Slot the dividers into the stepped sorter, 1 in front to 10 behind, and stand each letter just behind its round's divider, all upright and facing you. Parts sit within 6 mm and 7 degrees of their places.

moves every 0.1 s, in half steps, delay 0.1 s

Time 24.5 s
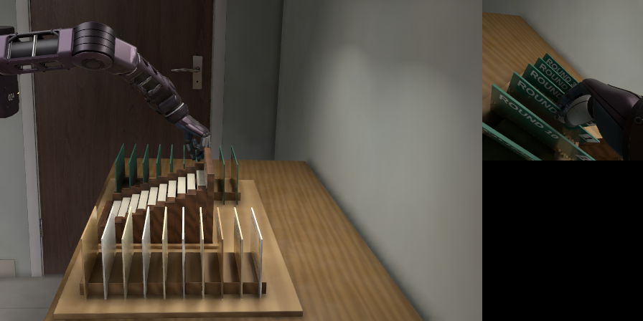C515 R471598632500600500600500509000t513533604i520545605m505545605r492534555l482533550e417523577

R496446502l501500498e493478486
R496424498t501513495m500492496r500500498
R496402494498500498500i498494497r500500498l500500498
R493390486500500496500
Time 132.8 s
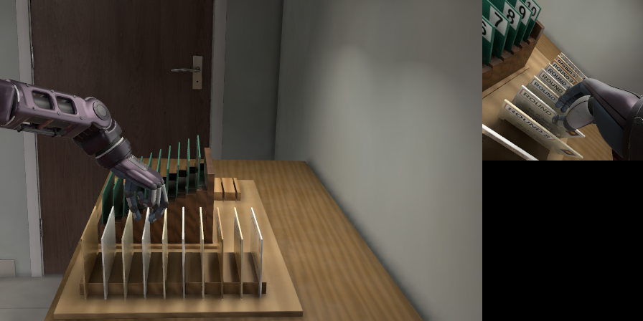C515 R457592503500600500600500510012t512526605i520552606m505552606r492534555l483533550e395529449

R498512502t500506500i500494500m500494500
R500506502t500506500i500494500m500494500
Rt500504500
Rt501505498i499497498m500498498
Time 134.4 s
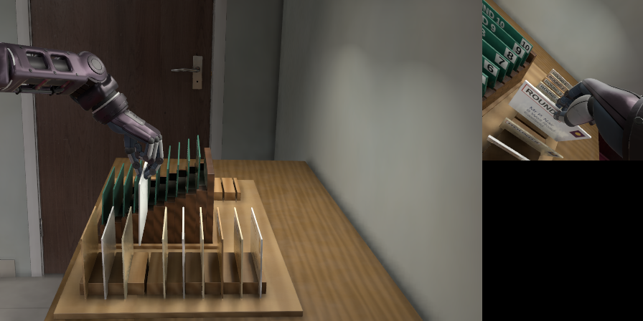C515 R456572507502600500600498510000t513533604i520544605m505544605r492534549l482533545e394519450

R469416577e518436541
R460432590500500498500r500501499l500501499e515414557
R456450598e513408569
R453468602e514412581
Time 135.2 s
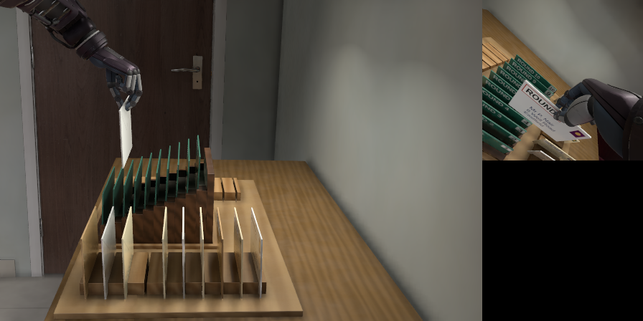C515 R440548545506600500599494509000t513533604i520544605m505544605r492535548l482535543e400489478

R455528602e517476611
R466546582e516490599
R477556557
R485550531
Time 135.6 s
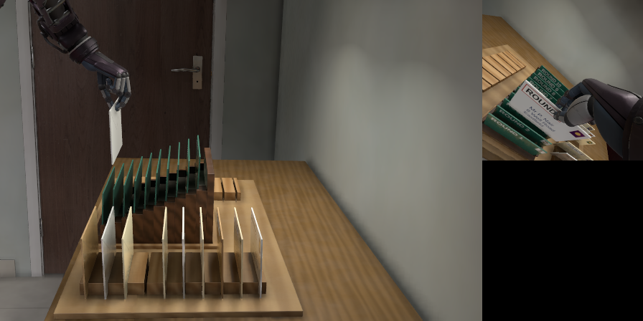C515 R431554565506600500599494509000t513533604i520544605m505544605r492535548l482535543e403483501

R494534510
R498518500
R498506500
hold
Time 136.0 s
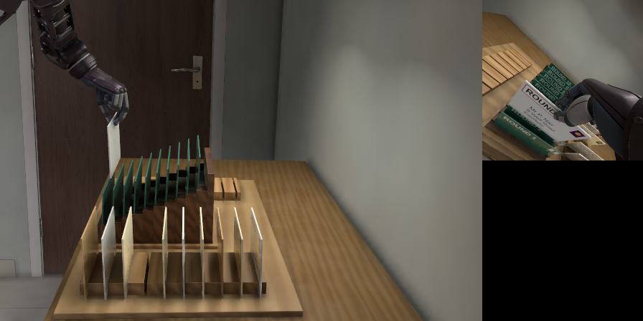C515 R429562569506600500599494509000t513533604i520544605m505544605r492535548l482535543e407486507

hold
R500504502498498504500
R502508504496498506500
R502514504496498506500
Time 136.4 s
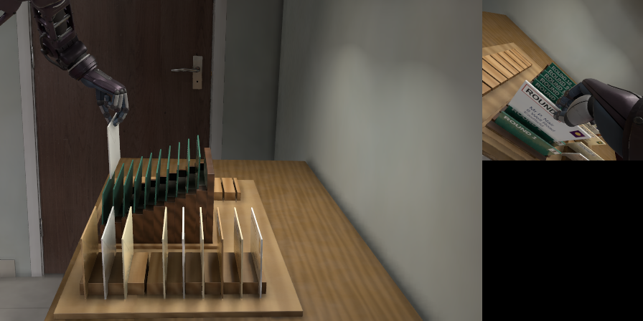C515 R429562569505600500599495510000t513533604i520544605m505544605r492535548l482535543e407486507

R500520502496500502500
R500534500498502502500
R500552500500504502500
R500566502500506502500e523534527
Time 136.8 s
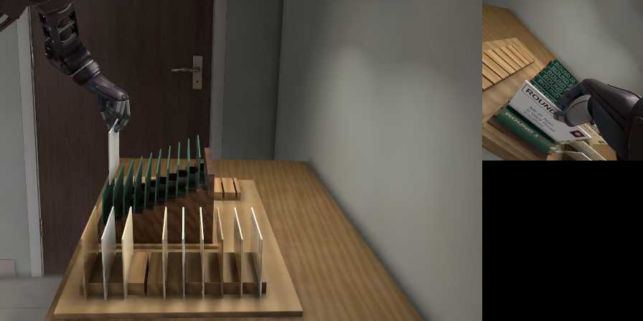C515 R430567569502600497599498510000t513533604i520544605m505544605r492535548l482535543e409489509

R500574502500506502500e525540531
R498570502500506502500e525542527
R498560502500504502500e523540521
R498544500500502502500e515528515
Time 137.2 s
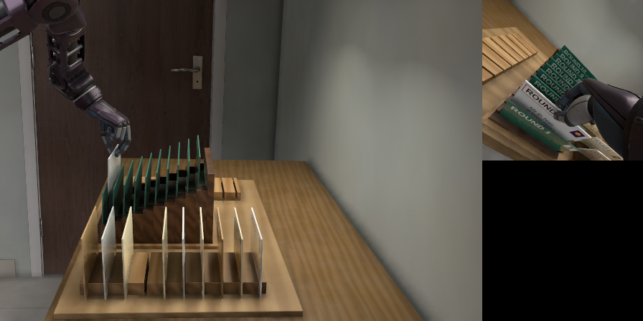C515 R430581569500600498600500506000t513533604i520544605m505544605r492535548l482535543e414497515

R500528500500502502500e510520508
hold
R498502502
hold
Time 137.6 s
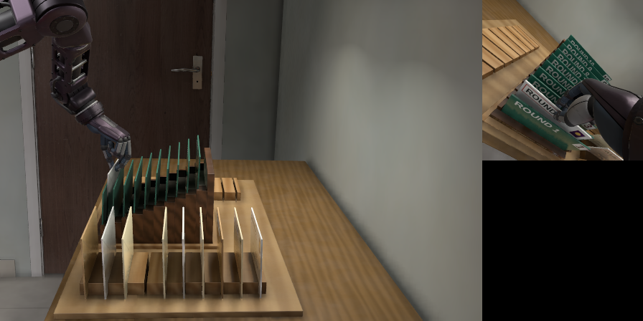C515 R430588569499600498600501504000t513533604i520544605m505544605r492535548l482535543e417501517

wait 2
R500502500500502502500
R502504500
R502506500498502502500
R500506502t501510496i498494498m500495497r500501499
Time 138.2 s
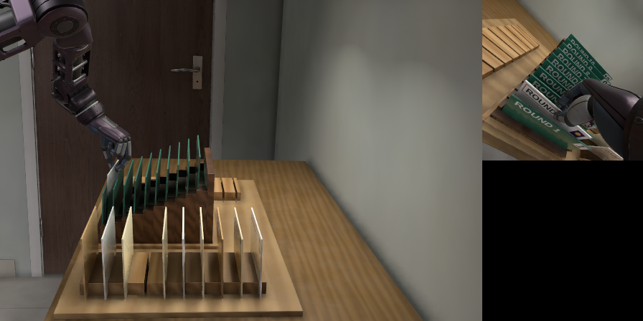C515 R430588569498600498600502504000t513533604i520544605m505544605r492535548l482535543e417502517

R498504502500500500500t500503499i499498499m500498499r500501500
Rt500499500i500501500m500501500r500499500
Rt500497500i501504500m500504500r500499500
Rt500496500i501505500m500505500
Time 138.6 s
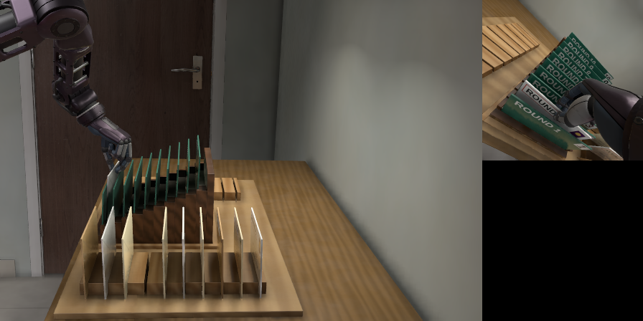C515 R430589569497600497600503503000t512532605i520545605m505545605r492536547l482535543e417502517

hold
Rt500499500i500503500
hold
hold
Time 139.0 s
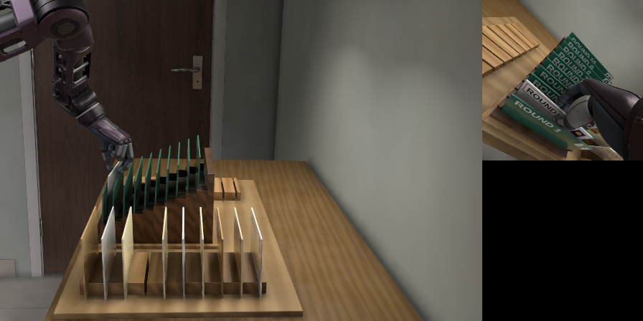C515 R430589569497600497600503503008t512529605i521549605m505549605r492535547l482535543e417502517

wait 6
R500492500
R500482500
R498468502r500500503l500499502
R502458498r500499503l501499505
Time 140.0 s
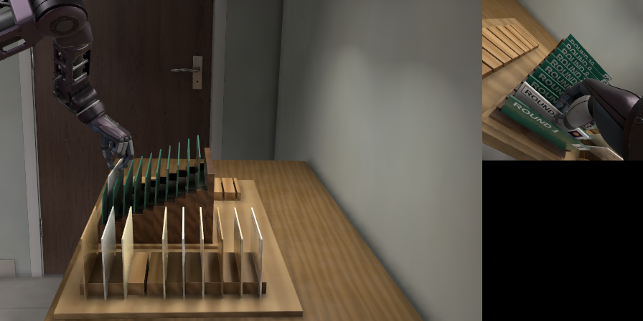C515 R430587569497600497600503503008t512529605i520550605m505550605r492535547l482535543e417501516

R517444483l500500503
R536436464t500498500i499502500m500502500r500499505l500500502
R558446445l500500501
R573460433t500498500l500500502
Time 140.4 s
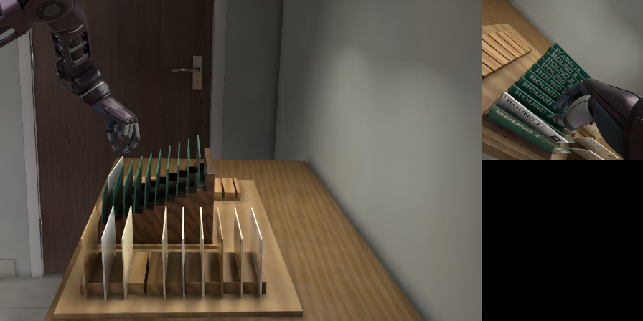C515 R436575564497600497600503503009t512528605i520551605m505550605r492534552l482534547e413495508

R583472426r500500502e487500423
R583480424e489510426
R583484424500498498500l501499502e496532422
R583490422500496498500e499542424
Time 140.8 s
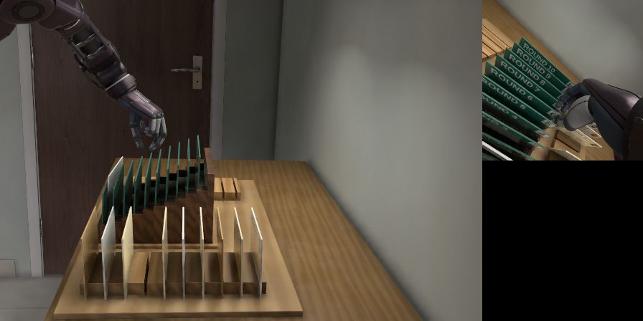C515 R453570548497600498600503504012t512527605i520552605m505551605r492534555l482534548e411495492

R581496422502494496500e499548430
R581502424504492496500e497552436
R583508424502494496500
R583516426502496496500
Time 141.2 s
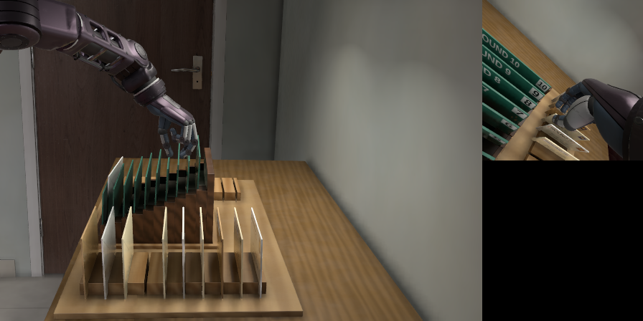C515 R470570532499600500600501508012t512527604i520552605m505551605r492533555l482533550e411505477

R583522428
R583526430
R581534434
R577544438
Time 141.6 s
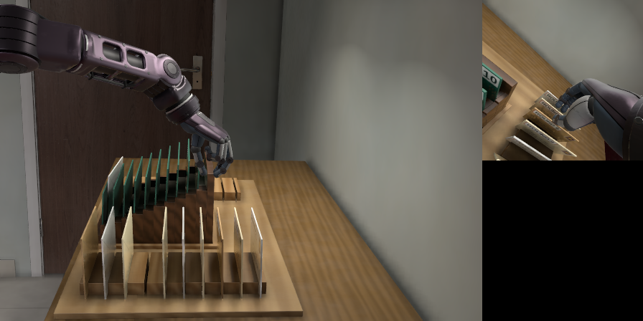C515 R488575517500600500600500509012t512527604i520552605m505552605r492534555l482533550e412513474

R560556451
R541558468
R519548487
R506532498
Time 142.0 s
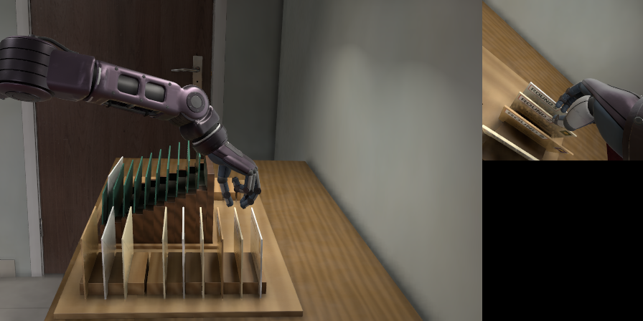C515 R499585508500600500600500509012t512527604i520552605m505552605r492534555l482533550e417524477

R498516502
hold
hold
hold
hold
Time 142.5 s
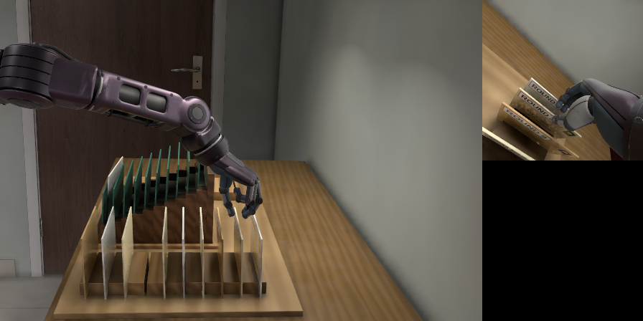C515 R500589507500600500600500509012t512527604i520552605m505552605r492534555l482533550e418527477

hold
R496498504
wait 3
R498506502
R498514502
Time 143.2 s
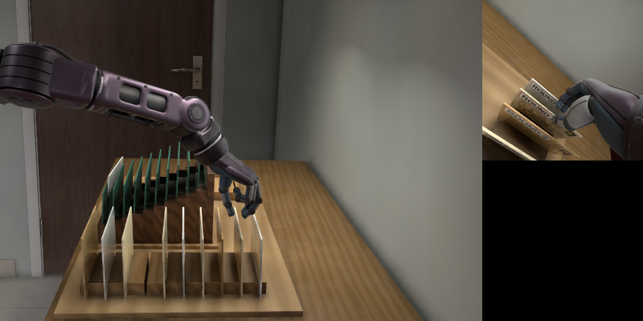C515 R500589507500600500600500509012t512527604i520552605m505552605r492534555l482533550e418527477

R498524502
R498526502t500505500i500496500m501495500
R498522502
R496514502t500505500i500496500m500495500
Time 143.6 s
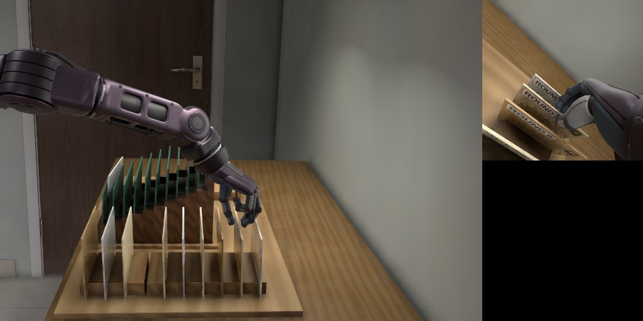C515 R500594507500600500600500509008t512529605i520550605m505549606r492534555l482533550e418529478

Rt500505500i500496500m500494500
Rt500505500i500496500m500495500
Rt500500499i500496500m500499499
Rt500503499i500498500m499497499
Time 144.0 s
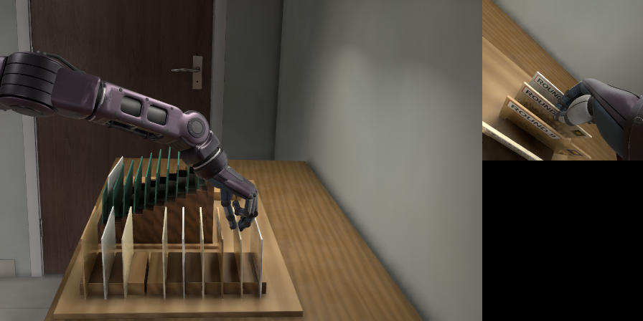C515 R500596507500600500600500509001t512532605i520546605m506545606r492534555l482533550e418530478

Rt501509497i500498499m499495498l500500499
R498496502t502514496i499497498m499493497r500500498l500500498
R498486502t502516494i499496497m500492496
R498472502t501514495i499495498r500500497l501500498
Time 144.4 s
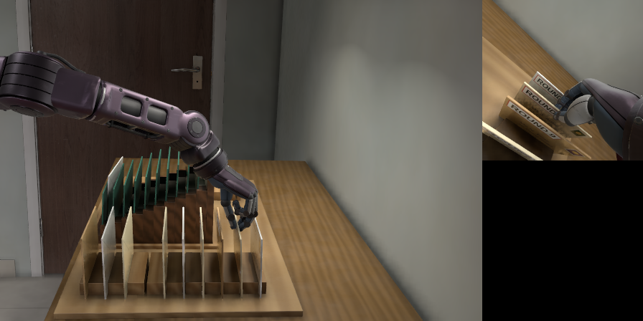C515 R500595507500600500600500509000t513533605i520545605m505545606r492533554l482533549e418530478

R498448506l501500498
R497426514r500500498e492456500
R493406530498498498500
R488400547m498492496r500500498l500500498
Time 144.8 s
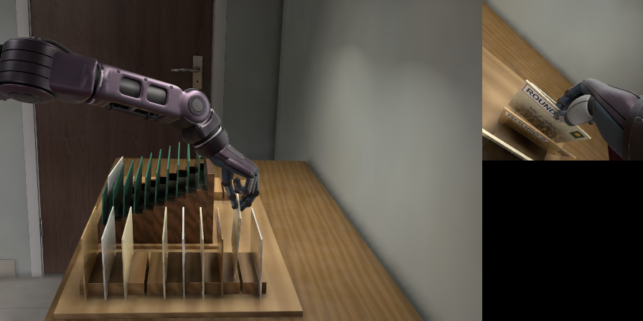C515 R500586508500600500600500509000t513534605i520545605m507544606r492533552l483533547e417525478

R483398557498500496500
R481398561500500496500
R475402565r500500498l500501498
R467408568500500498500
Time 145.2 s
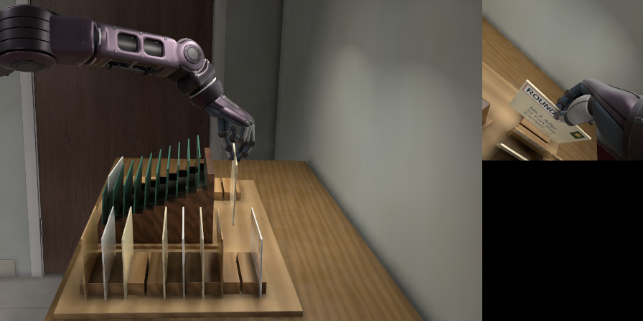C515 R497563520503600499599497510000t513534605i520545605m506544606r492533550l483533545e416513481

R457416570
R447422574500500498500
R433438575r499501499l500501499e479444521
R421454574
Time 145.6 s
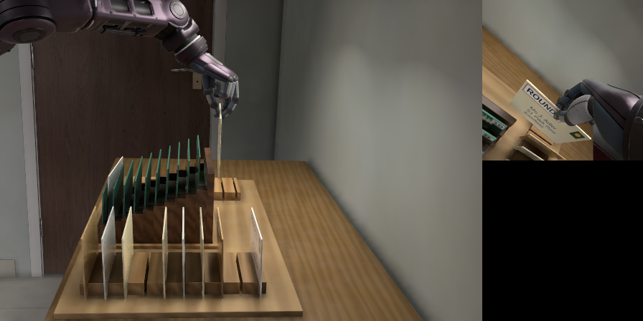C515 R489548533504600499599496510000t513534605i520545605m506544606r492533548l482534543e413503485

R411472572
R405486570
R401498567r500501500
R399508565
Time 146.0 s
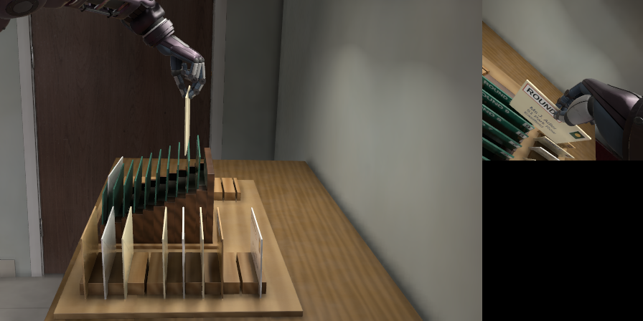C515 R469542549505600499599495510000t513534605i520545605m506544606r491534548l482535543e409493489

R399516561e481468529
R401522561e484470537
R403532558e490476542
R408542554e496484548
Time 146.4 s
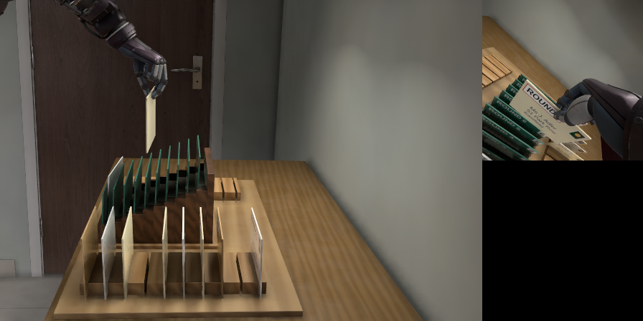C515 R449545561505600499599495510000t513534605i520545605m506544606r492535548l482535543e405486495

R426554543
R447558532
R471550517
R488534507
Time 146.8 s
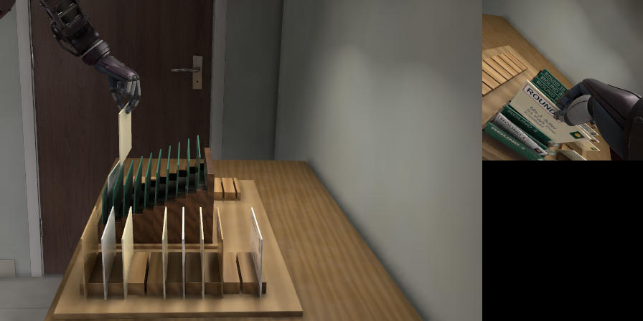C515 R435556569505600499599496510000t513534605i520545605m506544606r492535548l482535543e405485504

R496516502
R498506502500498500500
hold
hold
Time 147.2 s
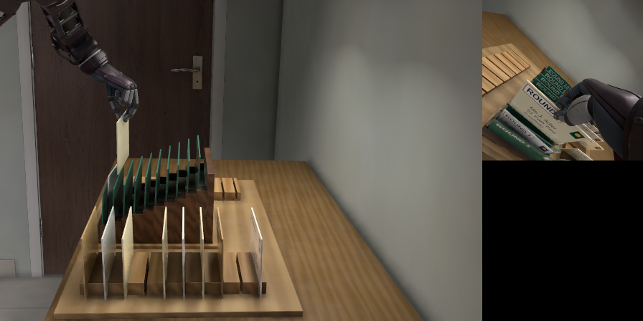C515 R434560569504600499599496511000t513534605i520545605m506544606r492535548l482535543e407486506

hold
hold
hold
R500500500
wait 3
R500502504500496500500
R500508504498492500500
